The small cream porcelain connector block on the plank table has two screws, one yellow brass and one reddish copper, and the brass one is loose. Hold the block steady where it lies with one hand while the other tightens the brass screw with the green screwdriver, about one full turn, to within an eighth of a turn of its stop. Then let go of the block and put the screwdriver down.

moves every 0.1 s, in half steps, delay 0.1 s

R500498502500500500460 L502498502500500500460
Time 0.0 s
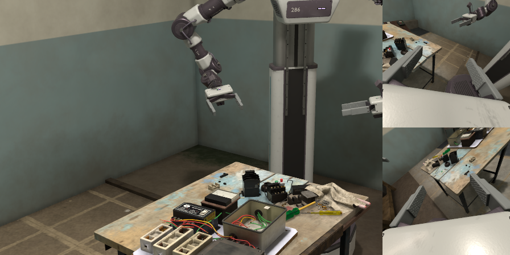C518 R527641743524533409403513479104e486562808 L629632701405520525527509596104e711563727

R496496478504508498460 L499484506508498501460
R488494441512520499460 L495464512522492502460
R483492412518530498460 L495450514534488503460
R479492403522534498460 L494444516538486506460
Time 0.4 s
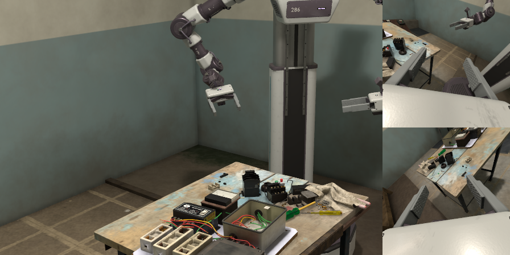C518 R526640735516538409402515488085e485561806 L628628702404516523523499597082e713562729

R481492408522534496460 L495444514536486506460
R481490408522534496500 L494444516536488506468
R481490410522532496500 L494444516536488506500
R481490410522532498500 L492444515536488506500
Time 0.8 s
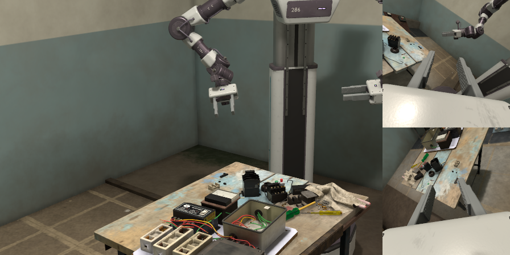C518 R522639715496551414403517515049e483562798 L627617705402508518515475596046e721562736

R481492410522534498500 L492446515536486506500
R483492412522534496500 L493446513536486506500
R483490412522534496500 L495446514536486506500
R482490414522532496500 L495444514536488506500
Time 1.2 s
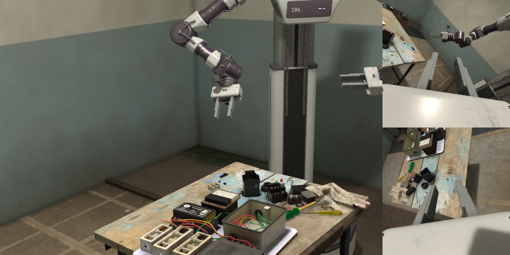C518 R518637696478564426409515539040e485569788 L625606707400501509507451587036e727563745

R484490416520532496500e528536436 L495448514536488504500
R484488420518530498500e562570462 L495450514534488503500
R483488424520530498500e602602466 L495452514532488505500
R483490426522532498500e622600442 L495450514534488505500
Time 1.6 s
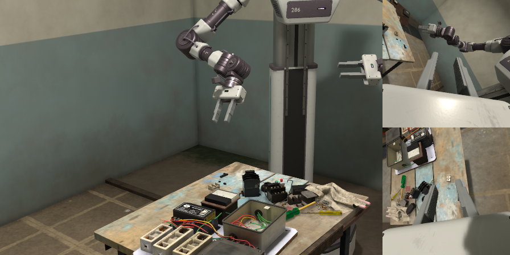C518 R515635678465573442421509560040e492577775 L623595710400497500502431573036e732562753

R485492426522530496500 L495448514536488506500
R493494431519526496500 L495448512536486506500
R495492447514520499500 L495448514536486506500
R499494474 L492448515536488506500
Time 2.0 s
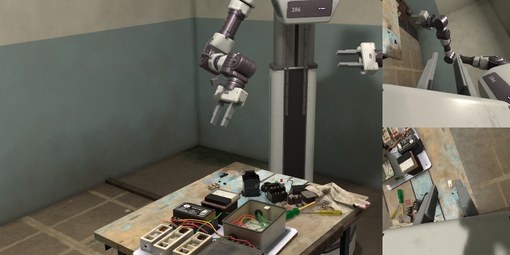C518 R512634663456581461435501576040e514592761 L622585712401495490499415553036e736560760

R499496494 L492448515536488506500
L492448515536486504500
L494450516536486504500
L495450514536488506500
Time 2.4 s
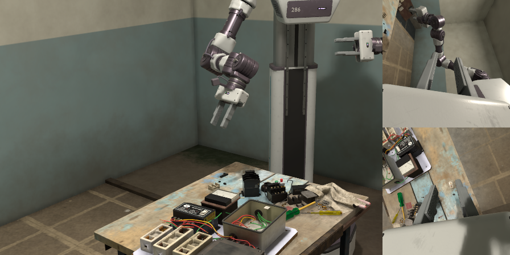C518 R512633661455582464437500578040e516591755 L621574715403497478497404526036e740556767

L495450512536488506500
L495452512536488506500
L495458514530488503500
L497476510516494502500
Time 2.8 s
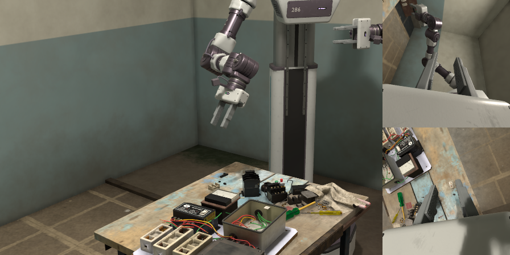C518 R512633661455582464437500578040e516591755 L620565716405499470500400504036e742553769

hold
hold
hold
hold
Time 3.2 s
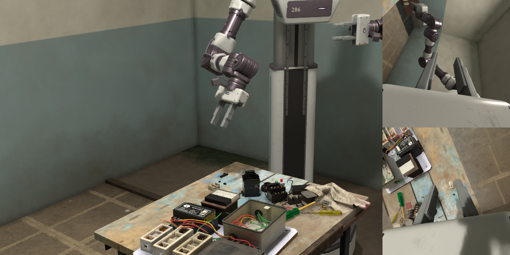C518 R512633661455582464437500578040e516591755 L620563717405500468500400500036e743552769

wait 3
R498498504 L498498504
hold
hold
L500500504
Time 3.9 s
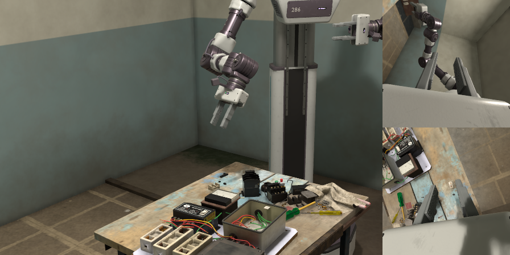C518 R511633661455582464437500577040e516591755 L619563717405500469500400500036e743552769

hold
hold
R500500502 L500500502
R500506502e502510496 L500508502e500508496
R500518502e504524496 L500520502e500520496
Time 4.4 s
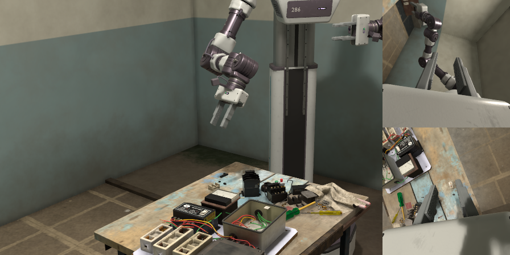C518 R511634661455582464437500578040e516592755 L619564717405500469500400500036e743553769

R500532502e504536496 L500532502e500534498
R500544500e502542498 L500540502e498542500
R500554502e498542498 L500552502e498550500
R500550502e498542498 L500552502e498548500
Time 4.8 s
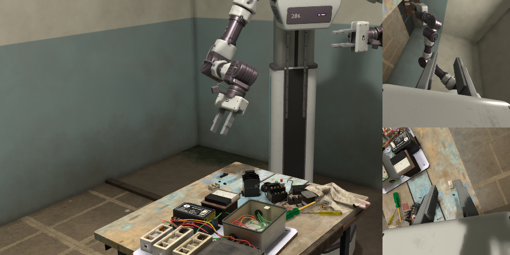C518 R511641661455582464437500577040e516598755 L619571717405500469500400500036e743558769

R500544502e500542498 L500546502e498546500
R500542502e502544496 L500542502e500544498
R500542502e502544496 L500542502e500544498
R500544502e500544498 L500544502e500544498
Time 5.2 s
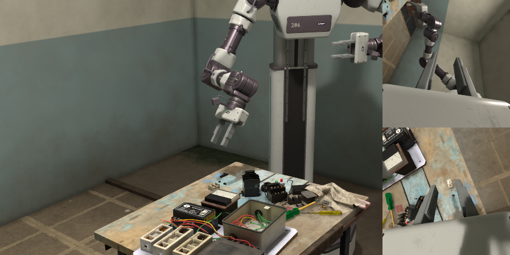C518 R511651661455582464437500578040e516607755 L619581717405500469500400500036e743568769

R500540502e500544496 L500540502e500544498
R500544502e500546498 L500544502e500546500
R500544502e502546496 L500544502e500546500
R500544502e502544498 L500544502e500546498
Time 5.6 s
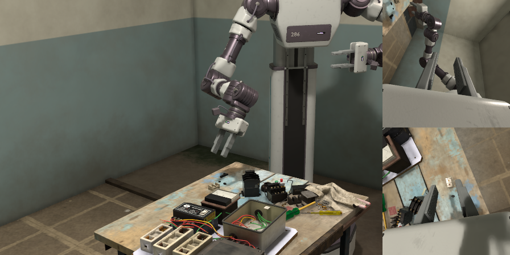C518 R511660661455582464437500578040e516616755 L619590717405500469500400500036e743577769

R500542502e502544496 L500542502e500544498
R500540500e502544496 L500542504e500544498
R500542502e502546496 L500544504e500546498
R500542502e500544498 L500542502e500546498
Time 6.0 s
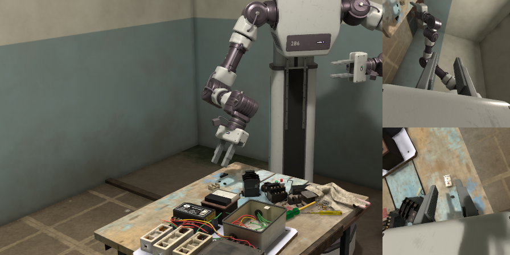C518 R511670661455582464437500578040e516625755 L619599717405500469500400500036e743586769

R500540502e502544498 L500538502e500544498
R500528500e502544496 L500530502e500540496
R500516502e502530496 L500516502
Re502510498
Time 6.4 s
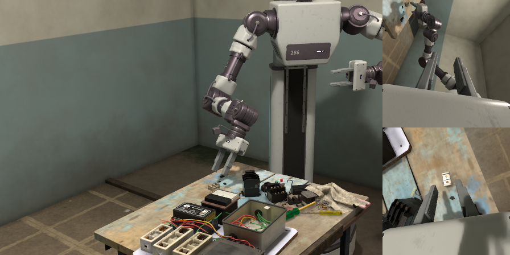C518 R511677661455582464437500578040e516634755 L619607717405500469500400500036e743595769

hold
hold
hold
hold
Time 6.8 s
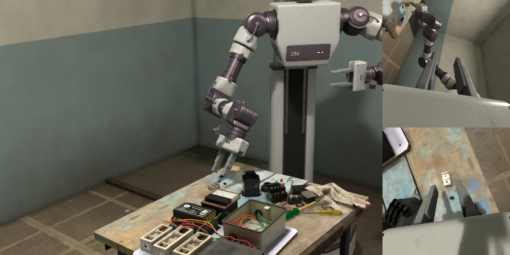C518 R511677662455582464437500577040e516635755 L619607717405500469500400500036e743596769

R500498500
L500500502
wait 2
R487524491500502500494
R472546479
R468556477
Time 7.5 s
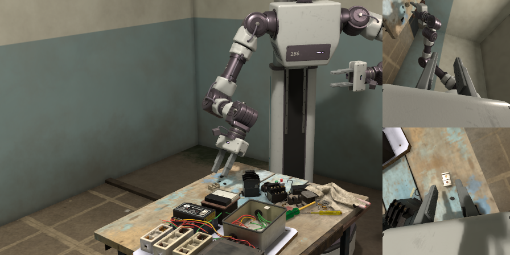C518 R511678661455582464437500578039e516635754 L619607717405500469500400500036e743596769

R474546481
R487526491
hold
R500500502
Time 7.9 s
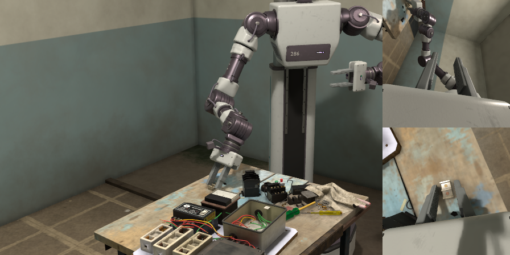C518 R505688657455582465438499578034e519636752 L619607717405500469500400500036e743596769

hold
hold
R500498500500500500483
hold
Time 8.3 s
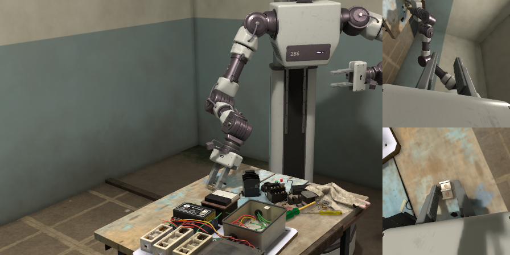C518 R505688657455582464438499578034e519636752 L619607717405500469500400500036e743596769

hold
hold
hold
hold
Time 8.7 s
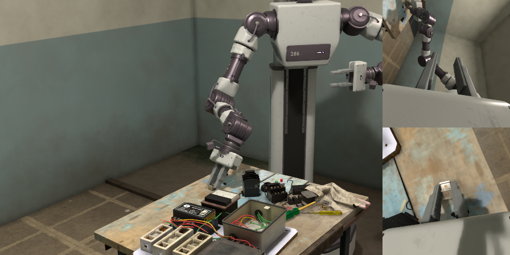C518 R505688656455582464438499578022e519636752 L619607717405500469500400500036e743596769

R500496502500500500493
R500474502500500500504
R500456502
R500462502
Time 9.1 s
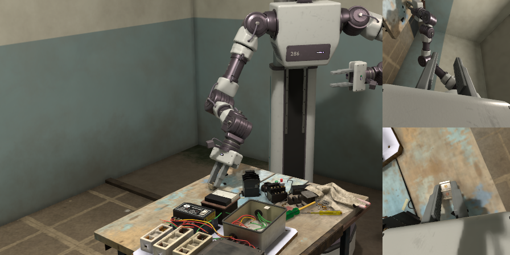C518 R505685656455582464437499578022e518636752 L619607717405500469500400500036e743596769

hold
hold
R498498500
hold
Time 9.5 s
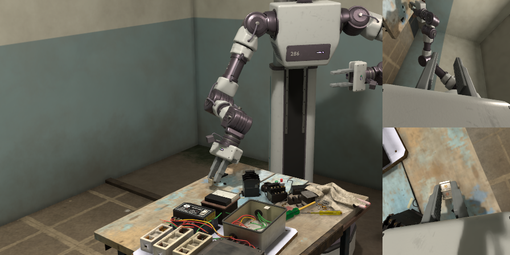C518 R505682656455582465438499578022e518635752 L619607717405500469500400500036e743596769

hold
hold
R513494511498484498500
R524490518498470498500
R533488527500462500500
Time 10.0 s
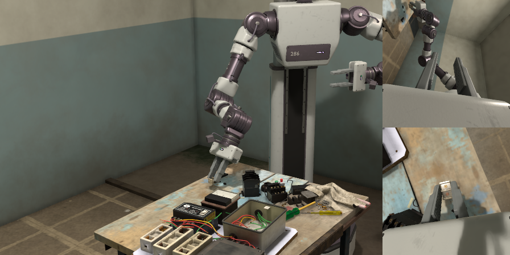C518 R506682657456582463435500576022e518636753 L619607717405500469500400500036e743596769

R535488528500462502500
R532492525500460500500
R526494521500462500500e560534540
R524496518500462500500e573534529
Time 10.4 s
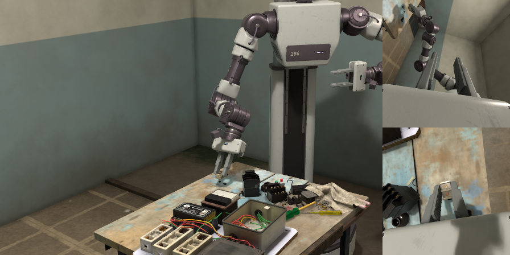C518 R513679663470582451415500552022e527644767 L619607717405500469500400500036e743596769

R524498518500462500500e577528518
R522496518500462500500
R526498523500462500500e577514490
R528498523500462500500e565508476
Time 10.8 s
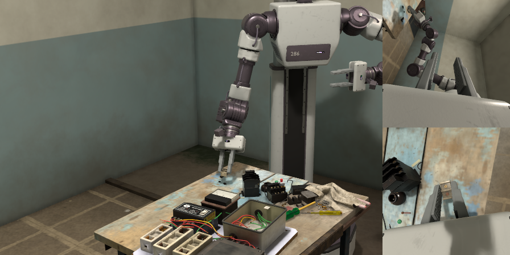C518 R518679666484582445404500528022e543648768 L619607717405500469500400500036e743596769

R530500525500462500500e542500466
R530502525500462498500e512496463
R528500523500462500500e464490478
R526500523502462500500e394482516
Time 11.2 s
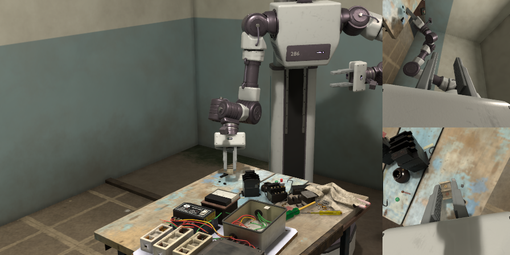C518 R525679671499581442400499501022e546648764 L620607717405500469500400500036e743596769

R528502525502460498500e376476532
R527506529502460496500e397474528
R527506527502460496500e426476521
R529508529502462498500e438478522
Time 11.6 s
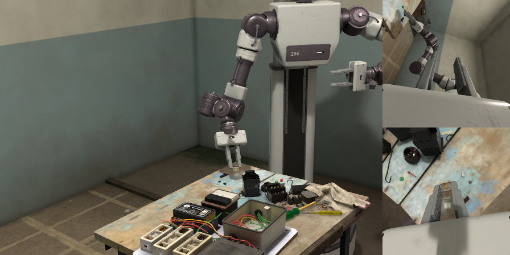C518 R529679676512582444403499478022e529645769 L619607717405500469500400500036e743596769

R533512533500462500500e445478525
R531516533500462500500e449480523
R525520529500464500500e454478516
R516530520500474498500e466482515
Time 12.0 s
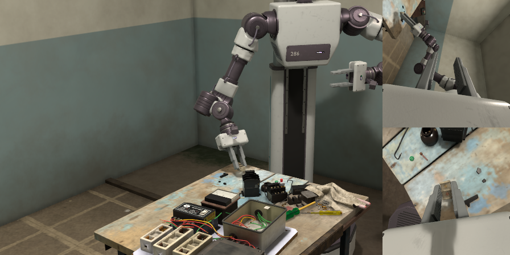C518 R536682682527582449412499452022e518641774 L619607717405500469500400500036e743596769

R509536513e480490518
R503524506e491496513
R502510504500500500517
hold
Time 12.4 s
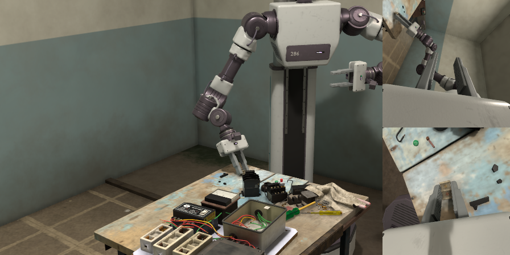C518 R538688685533582453418500443022e513638777 L619607717405500469500400500036e743596769

hold
hold
hold
hold
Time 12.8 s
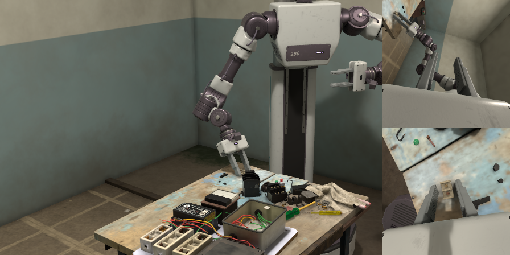C518 R538688685533582453418500442038e513638777 L620607717405500469500400500036e743596769

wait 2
R498456498500500502504e459472490
R500410496e416440478
R503386488e397416460
R512392483500500498500e405408446
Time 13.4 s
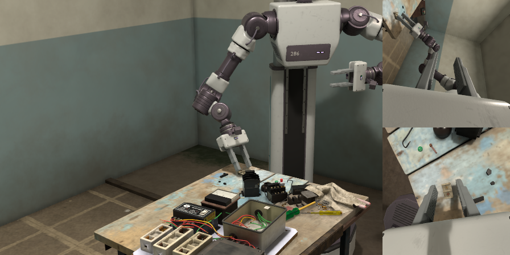C518 R538680684532582453418499443042e505633775 L619607717405500469500400500036e743596769

R515400467498504498500e422406432
R518416458498508498500e445416426
R516438455496520500500e472442437
R512454457494530499500e491466449
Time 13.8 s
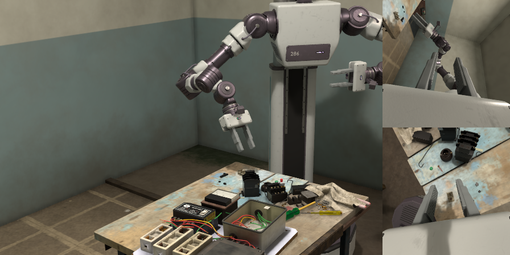C518 R541659676530582451415499447042e488612759 L619607717405500469500400500036e743596769

R513464455494536499500e503478446
R513466447492538499500e513478433
R518464438492540501500e525478414
R521464432492538501500e538474401
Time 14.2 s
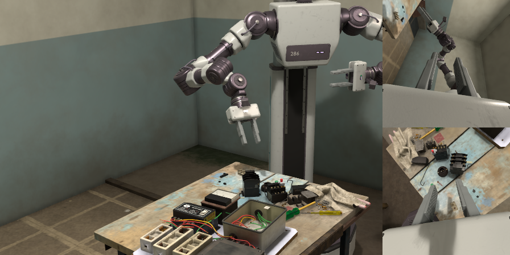C518 R543652668518579442406497467042e489609750 L619607717405500469500400500036e743596769

R523464426494538501500e549470390
R523464426494538501500e555460389
R525462428492538501500e553432389
R525460430492538501500e556396385
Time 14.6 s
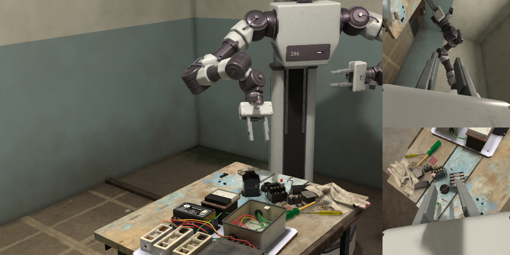C518 R548646653501577436400496493042e498603730 L619607717405500468500400500036e743596769

R521462432494538501500e563380390
R519462432494538501500e582376400
R519462432494538501500e595392415
R519460432492538503500e610408428
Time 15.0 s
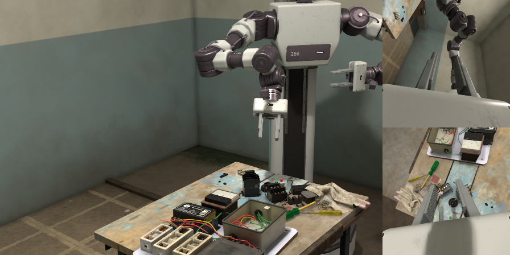C518 R553638638483573434402495520042e511580708 L619607717405500468500400500036e743596769

R521462432492540501500e617424439
R523462432492540501500e624444450
R523462434494538501500e628462464
R524464438494536501500
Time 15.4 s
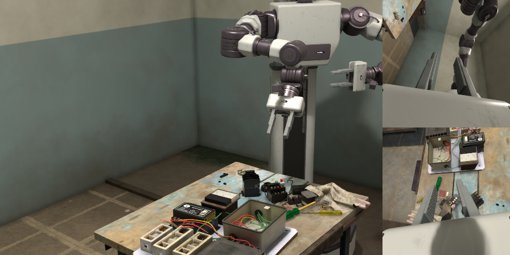C518 R557631623464569437412496546042e533564696 L620607717405500469500400500036e743596769

R521470446494534501500
R519476452494530499500
R518478460496524500500
R513484473496516500500
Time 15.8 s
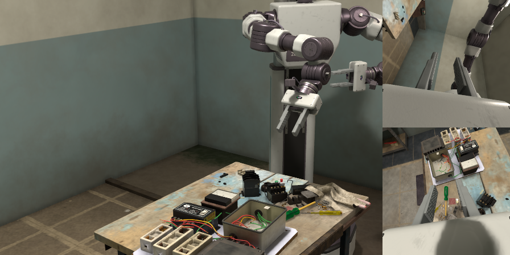C518 R561624610449566445426498567042e559561692 L620607717405500469500400500036e743596769

R510490483496512500500
R510494483498508500500
R507496487498506500500e590520521
R511502489498504502500e537516510
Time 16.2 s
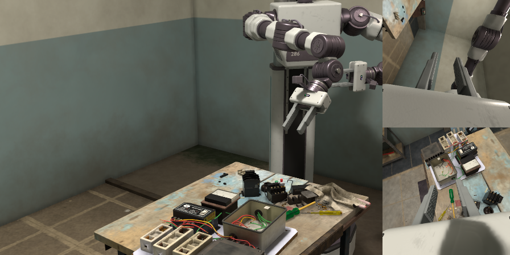C518 R564620605443565449433500574042e579562694 L620607717405500469500400500036e743596769

R503500494500508502500e477512494
R492496501500510500500e467508491
hold
hold
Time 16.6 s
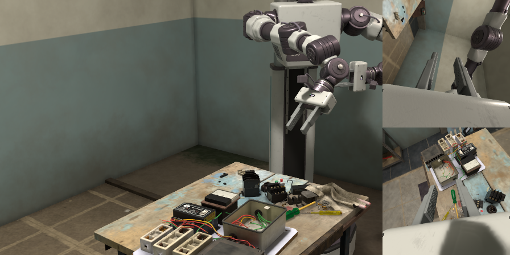C518 R565620602440564452437499578042e581563695 L620607717405500469500400500036e743596769

hold
hold
R495500506
hold
